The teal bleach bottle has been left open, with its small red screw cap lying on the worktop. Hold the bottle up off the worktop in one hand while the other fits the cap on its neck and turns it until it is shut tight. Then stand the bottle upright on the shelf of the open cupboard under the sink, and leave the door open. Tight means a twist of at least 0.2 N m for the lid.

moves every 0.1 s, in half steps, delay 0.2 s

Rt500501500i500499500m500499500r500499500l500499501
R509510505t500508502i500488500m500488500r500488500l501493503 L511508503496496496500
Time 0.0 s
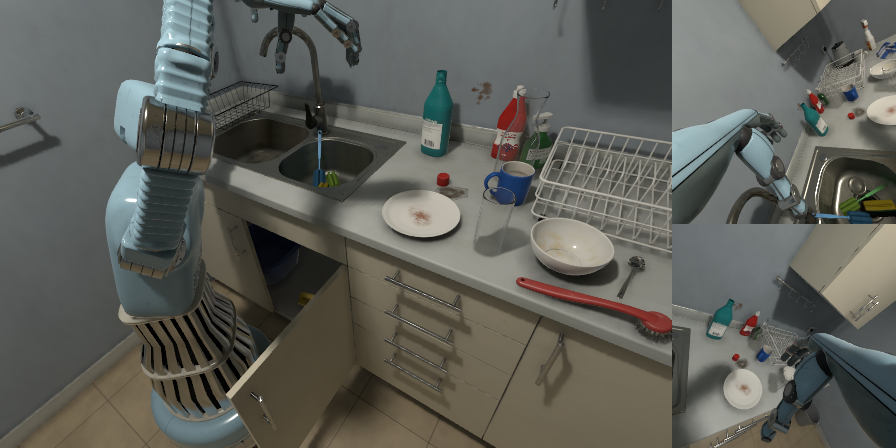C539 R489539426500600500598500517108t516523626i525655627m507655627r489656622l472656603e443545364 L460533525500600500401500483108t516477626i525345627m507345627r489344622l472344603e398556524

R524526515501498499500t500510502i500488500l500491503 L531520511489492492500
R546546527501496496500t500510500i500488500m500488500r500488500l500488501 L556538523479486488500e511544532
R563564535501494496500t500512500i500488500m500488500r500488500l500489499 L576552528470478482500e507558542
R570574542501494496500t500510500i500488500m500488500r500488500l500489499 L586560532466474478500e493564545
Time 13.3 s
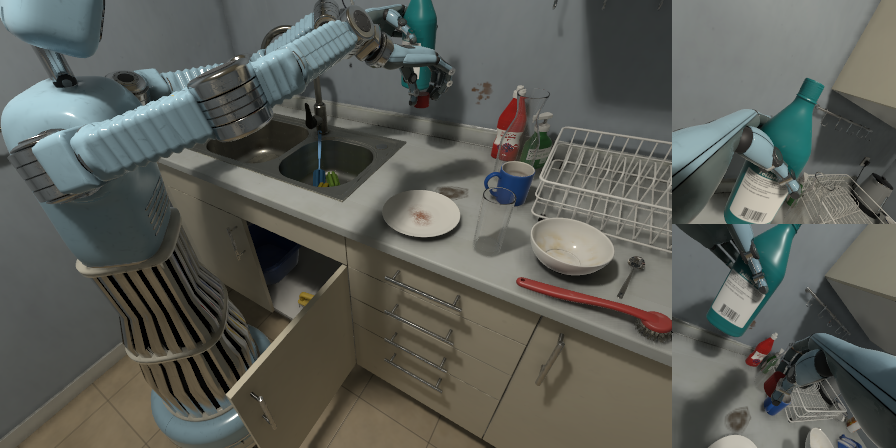C539 R546571457513599505590486542032t516565627i525614627m506612627r489608622l473610606e461538377 L553547500566541437428508431067t515457628i524374628m506372628r488370622l473370606e429568516

R476488482501490501500 L478516476500506500500
R464484471501486501500 L468528461500510500500
R454480464500482500500 L461536449500514500500
R450476463500482500500 L453544442501516501500
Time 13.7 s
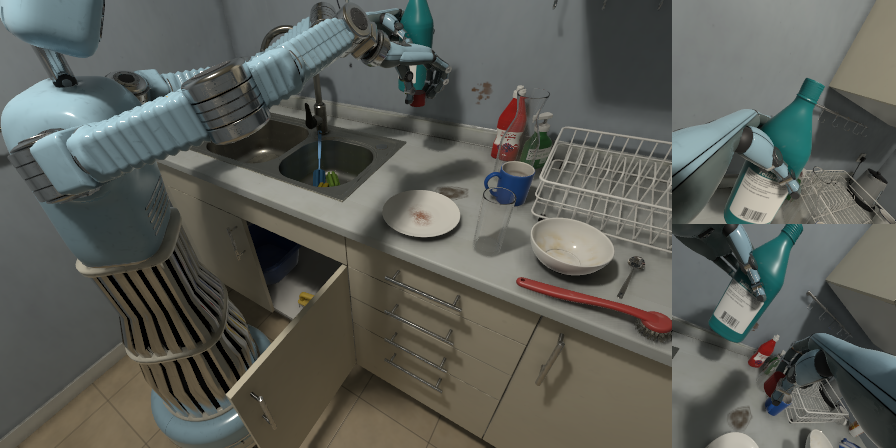C539 R542569454512599506588486546032t516565627i525614627m506612627r489608622l473610606e460537373 L549550496564541435426508433067t515457628i524374628m506372628r488370622l473370606e428570517

R450476463500484500500 L448550436501518501500
R448478462501484501500 L446552435500518500500t501487501l500503501
R448478462501484501500 L446552435500518500500
R450478463500486500500 L446550432501520501500e469534512
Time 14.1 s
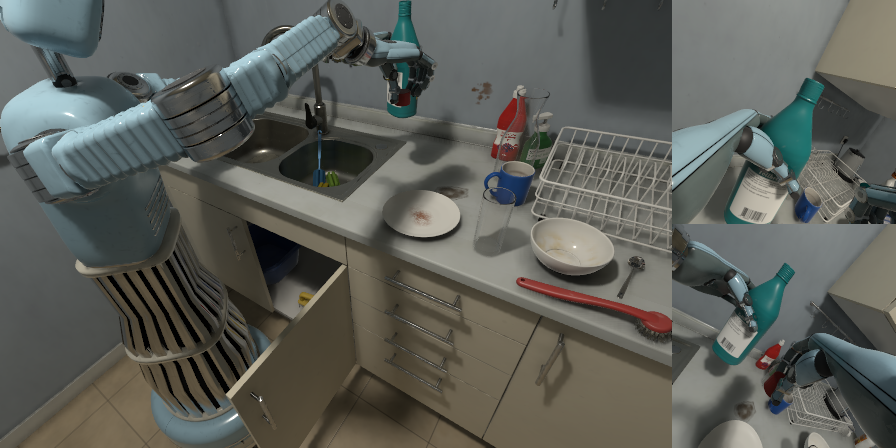C539 R533565448512599508582485556032t516565627i525614627m506612627r489608622l473610606e458535358 L540559485556541429420508441067t515457628i524374628m506372628r488370622l473370606e422579521

R450478463500488500500 L445550433501520501500e469530512
R450478463501488501500 L443550435501520501500e471532511
R450478463500488503500 L443552435500520500500e472534506
R450476463499490501500 L443548435500520500500e472532503
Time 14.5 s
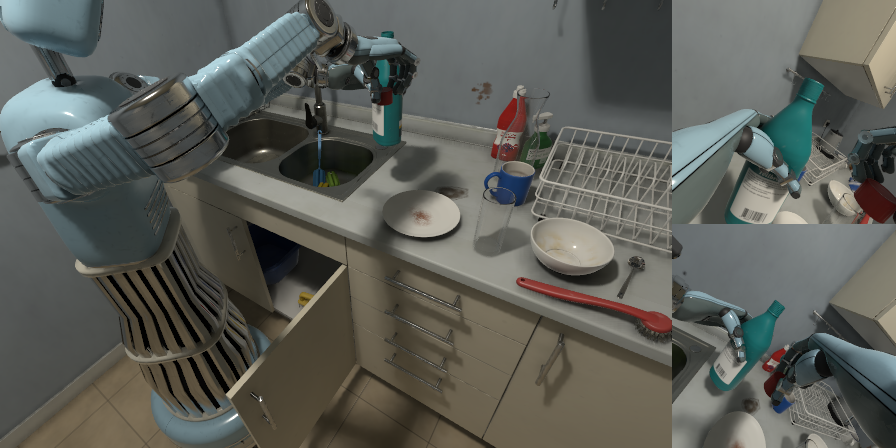C539 R522561439512599510575484564032t516565627i525614627m506612627r489608622l473610606e453533344 L528571470546542422412508452067t515456628i524374628m506372628r488370623l472371607e415588523

R450476463500490500500 L442546433500520500500e475532501
R450478463501490501500 L441544435500520500500e475530501
R453480463500490503500 L441544435501520501500e476528499
R450480466499490501500 L439540433501522501500e477524498
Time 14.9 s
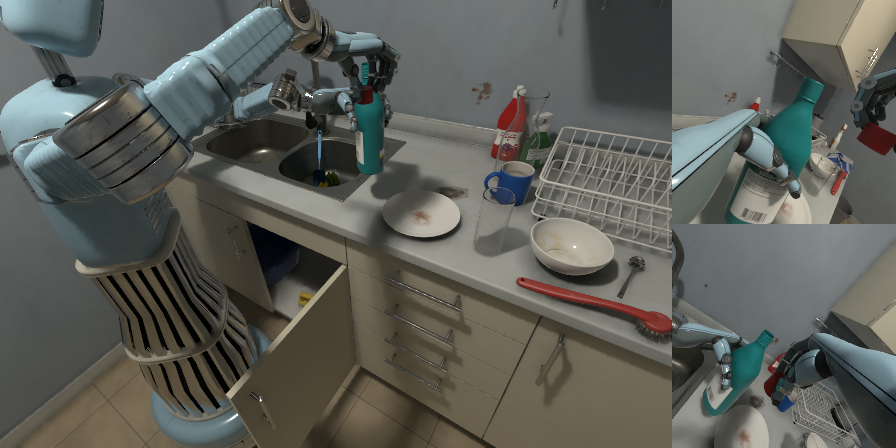C539 R510556430511599511569484570032t516565627i525614627m506612627r489608622l473610606e446532334 L514585453533542415406508467067t515456628i524374628m506372628r488370623l472371607e409597524

R447482471500490500500 L438540435500522500500e479522499
R449496493500492500500 L442532445500518500500e482518499
R454510517499494501500 L452524454501516501500e487514499
R468518533 L465514467500512500500e492508500
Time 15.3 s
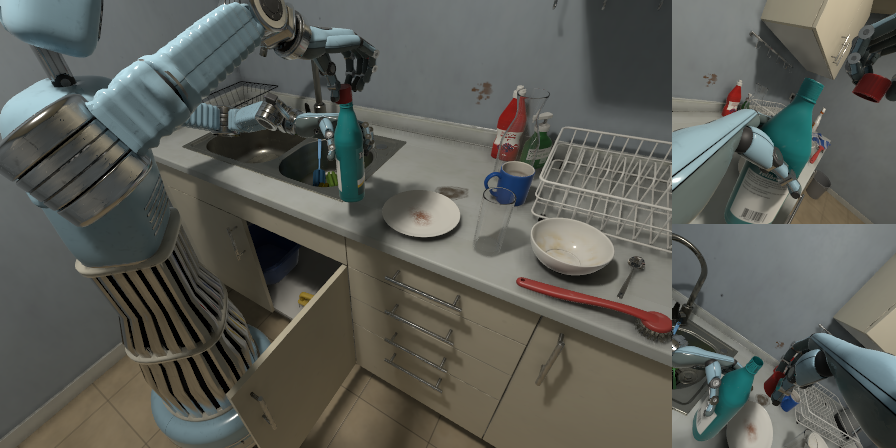C539 R499552424510599512564484575032t516565627i525614627m506612627r489608622l473610606e439531324 L500595438520542411402508482067t515456628i524374628m506372628r488370623l472371607e403604523

R482520536 L474512475500510500500e494504500
R489516529 L483506483e496500502
R492510520 L489500492
R493506513 L494498497500502500500
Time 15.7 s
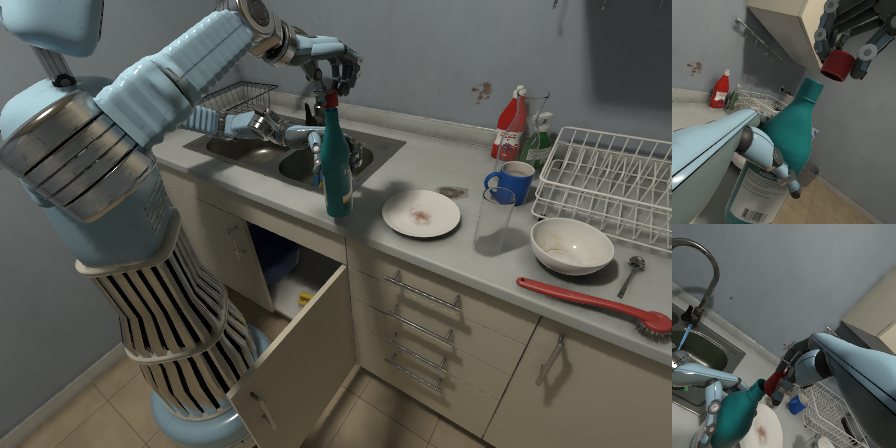C539 R493556430509599512563485577032t516565627i525614627m506612627r489608622l473610606e440531325 L493598432513542410401508490067t515456628i524374628m506372628r488370623l472371607e401607522

R496504507
hold
hold
hold
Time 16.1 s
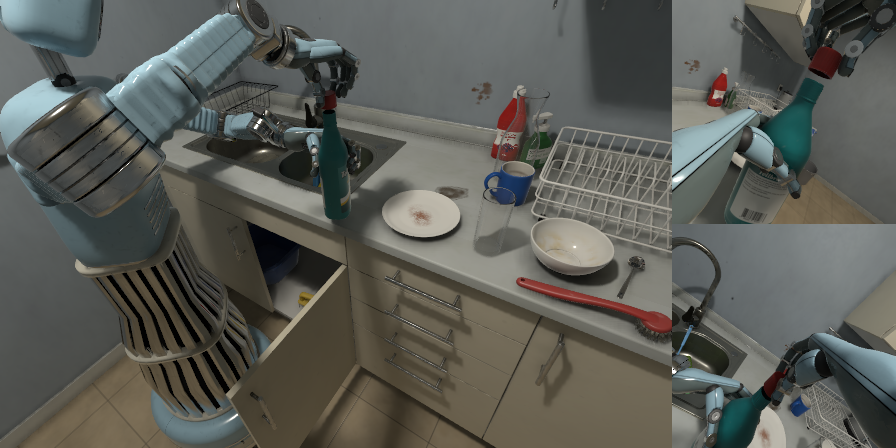C539 R492558433509599512563485576032t516565627i525614627m506612627r489608622l473610606e441531327 L492599431511541410401508491067t515456628i524374628m506372628r488370623l472371607e400607522

R499500501
R499506501
R499510501499500501500
R499510501
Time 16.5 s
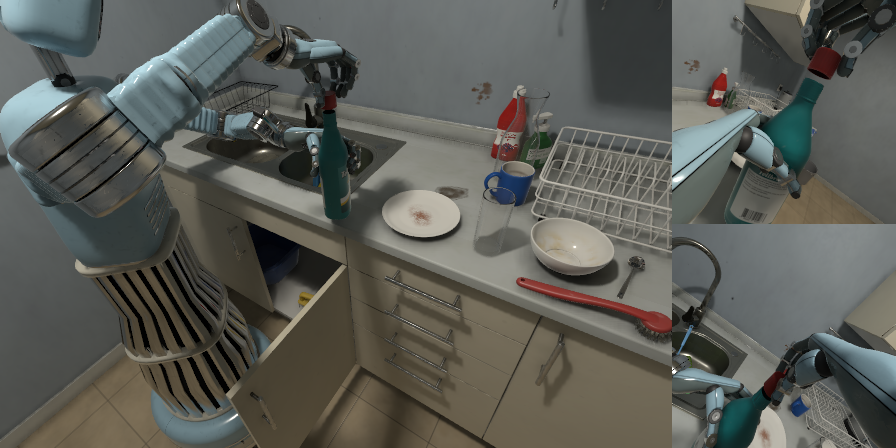C539 R492558433509599512563485576032t516565627i525614627m506612627r489608622l473610606e441531327 L492599431511541410401508491067t515456628i524374628m506372628r488370623l472371607e400607522

R499508501 Lr501504501l502502500
R497510500
R497510500
R499510499
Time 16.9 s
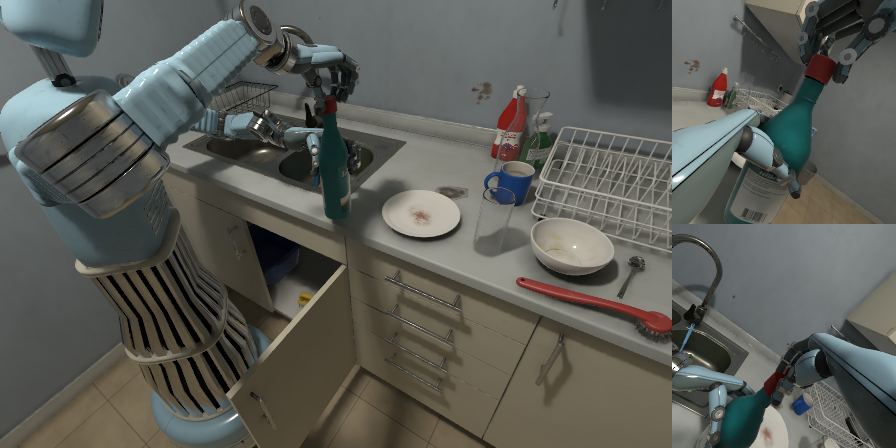C539 R492561433509599511563486577032t516565627i525614627m506612627r489608622l473610606e442532328 L492599431511541410401508491067t515456628i524374628m506372628r489371623l473371606e401607522

R499510499
R497508500
R497508500
R499510501
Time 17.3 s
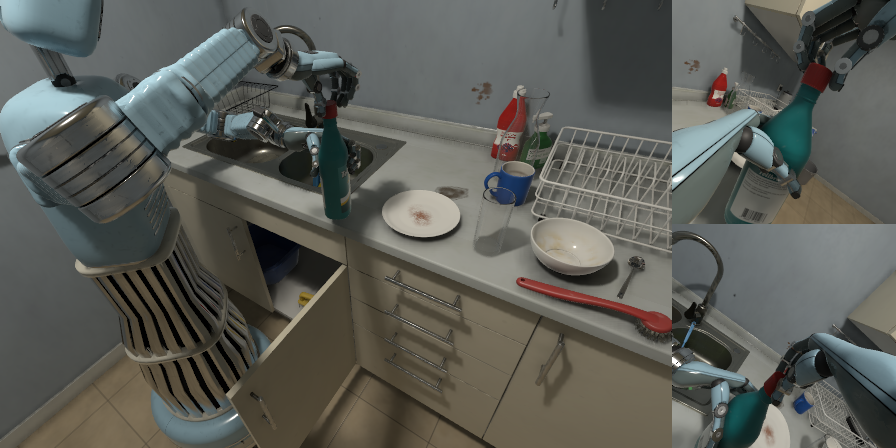C539 R492563433509599511563486577032t516565627i525614627m506612627r489608622l473610606e442533327 L492599431511541410401508491067t515456628i524374628m506372628r489371623l473371606e401607522

R499510501
R497510500
R499510499
R499508499
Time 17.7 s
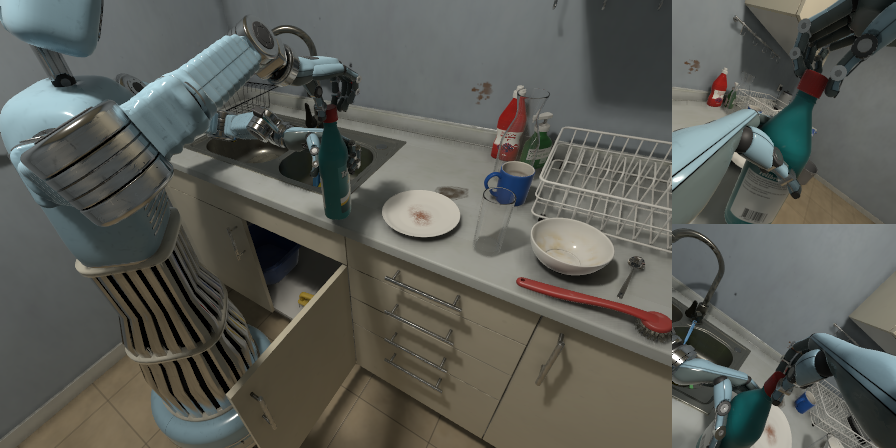C539 R492566434509599511563486577032t516565627i525614628m506612627r489608622l473610606e442534327 L492599431511541410401508491067t515456628i524374628m506372628r489371623l473371606e401607522

R499506499
hold
hold
R497502500500504500500t501503500i499497500m500499500
R497502500500510500500t501505499i499496499m500498500
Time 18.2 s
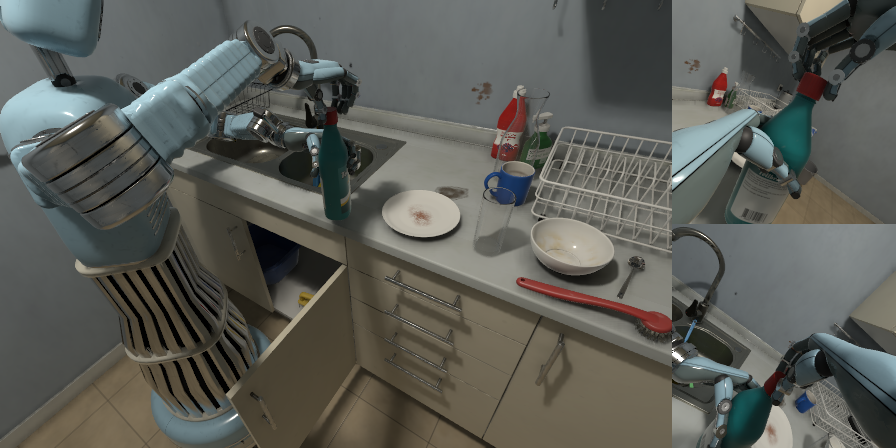C539 R492567433509599511563486577032t516565627i525614627m506612627r489608622l473610606e442535327 L492599431511541410401507491067t515457628i524374628m506372628r489371623l473371606e400607522

R497504500500524500500t501507499i499494499
R496504502499542501500t501506499
R496504502497564500500t501507499i499492500m500495500r500498500l500498500e530472559
R496504504499580499500i499492499 Lr500503500l500503501
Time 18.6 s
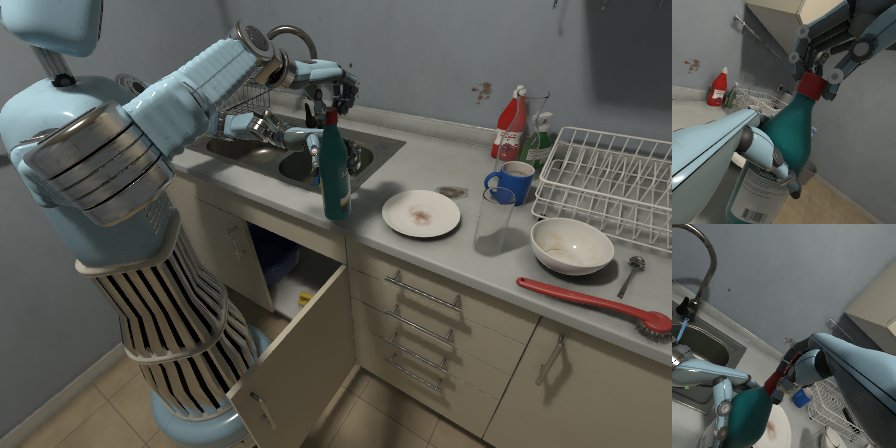C539 R492567433510599511570485570030t517566627i525614627m506612628r489608622l473610606e443534328 L492599430511541410401507491067t515456628i524374628m506372628r489371623l473371606e400607522

R497502506500588497500r500498500
R499502504497590497500
R497504503496588499500e518448655
R496504504496588499500e488432654
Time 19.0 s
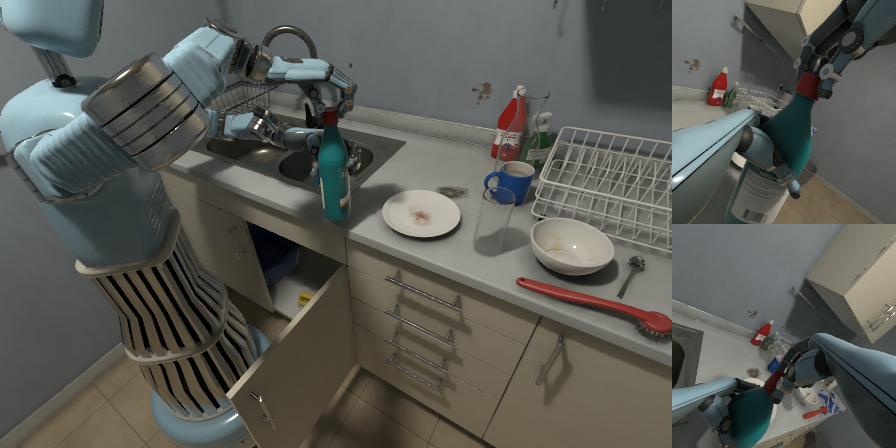C539 R492567434513599505594485530029t517567627i525614627m506611628r489606623l472609606e451527347 L492599430511541410401507491067t515456628i524374628m506373628r489371623l473371607e401607522

R497502503496588499500e468436652
R497502503497586497500e459454644
R499500501497572497500e460472617
R497500500499552499500e468488586
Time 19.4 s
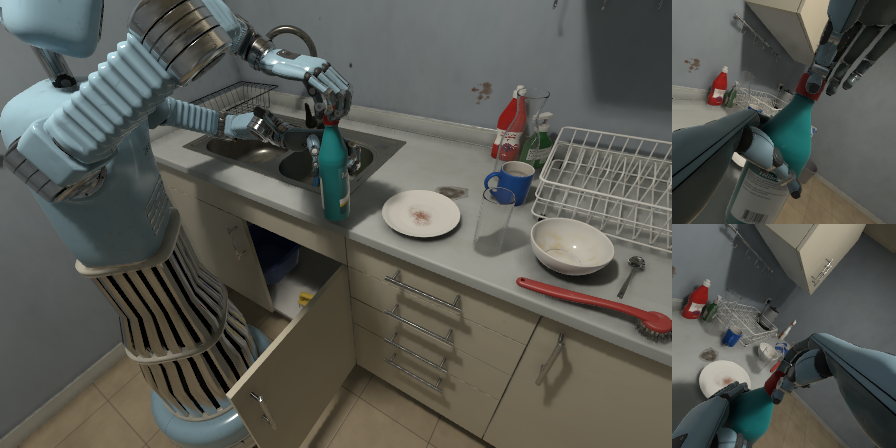C539 R492568434514599494592485465029t517566627i525614627m506611628r489606623l472609606e450515379 L492599431511541410401507491067t516456629i524374628m506373628r489371623l472371607e401607522

R499502499500528500500
R499502499
R499502499500502500500
hold
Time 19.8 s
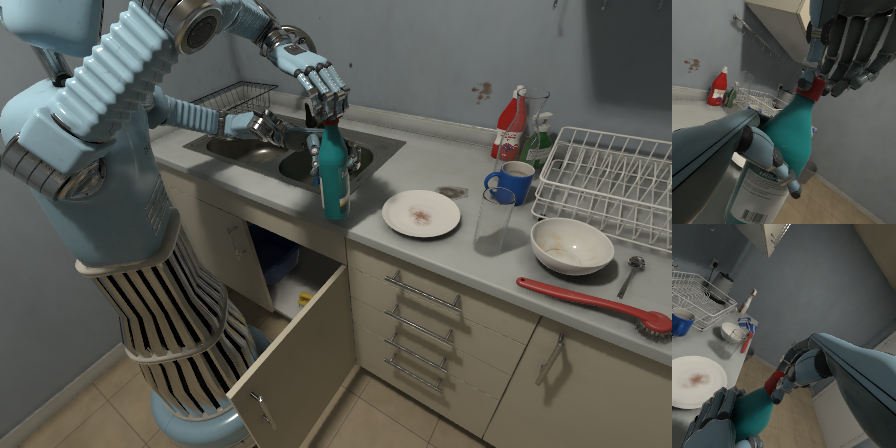C539 R492567434511599487566483427029t517566627i525614627m506611628r489606623l472609606e444511398 L492599431511542410401507491067t516456628i524374628m506373628r489371623l472371607e401607522

hold
R499502499t501506499i500494499m500498499
Rt500502500i500498500m500499500e494494503 L497494500501500499500
Rt500499500i500501500m500501500r500501500l500501500
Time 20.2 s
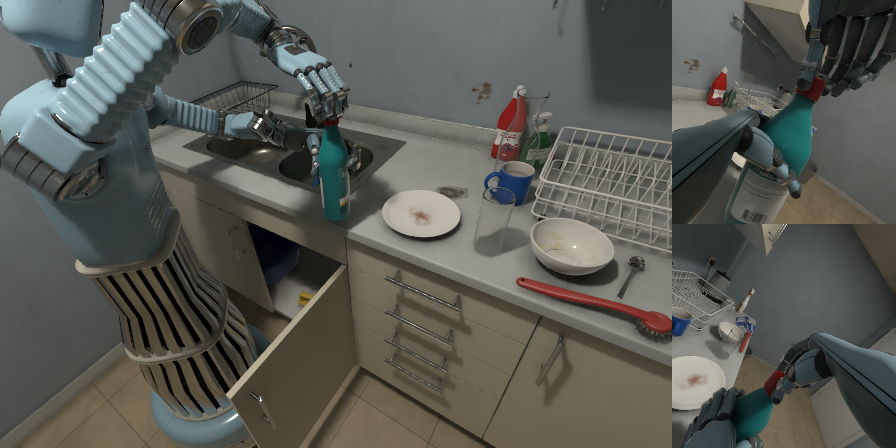C539 R492567434511598487564483425029t517566627i525614627m506611628r489606623l472609606e444511399 L492599431511542410401507491067t516456628i524374628m506373628r489371623l472371607e401607522

Rt500497500i500503500m500503500r500504500l500504500
Rt500495500i500505500m500505500r500506500l500506500
Rt500489501i500511500m500512500r500514500l500513499
Rt500488501i500506500m500509500r500514500 L499496501
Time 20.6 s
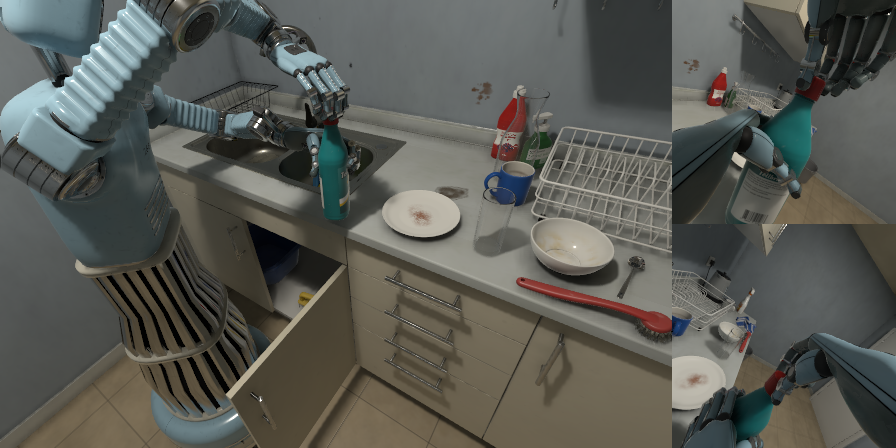C539 R492567434511598487564483426033t516564627i525615627m506612628r489607623l472610606e443510399 L491599430511542410401507491067t516456629i524374628m506373628r489371623l472371607e401606522

Rt500490501i500502500l500509500
R499498499500496500500t500498500
R500498497503478503500t500503500i500499500 Lm500507500l502502500
R500498497506458506500l500501500
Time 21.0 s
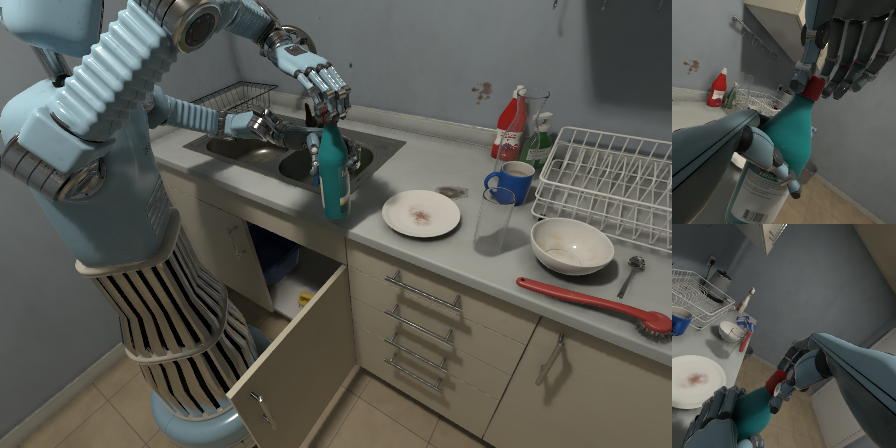C539 R492568434511599487564483425054t516553628i525623627m506623628r489622623l472623606e443511399 L492599431511542410401508491067t516456628i524374628m506373628r489371623l472371607e401606522

R500498494506436511500e499468402
R500498494507420515500
R498498496506412517500
R500498497503410517500
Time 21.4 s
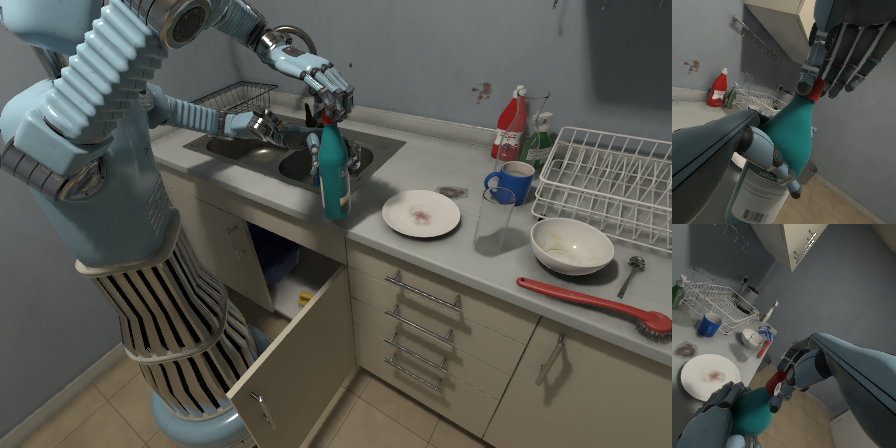C539 R492568434509599493585488449051t516555628i525623627m506623628r489623623l472625606e443506386 L492599431511542410401508491067t516456628i524374628m506373628r489371623l473371606e401606522

R500498497502412516500
R500498497502412510500
R501498496502410507500e484546393
R501498496503414503500
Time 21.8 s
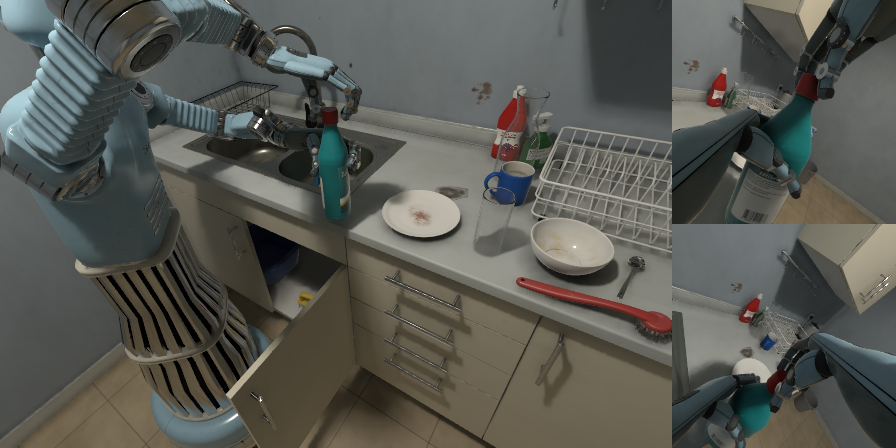C539 R492568434499600498599501514051t516555628i525623627m506623628r489623623l472626606e443509355 L492599431511542410401508491067t516456628i524374628m506373628r489371623l473371606e401606522

R501498496504428501500
R503496497504448501500
R503496500503472500500
hold
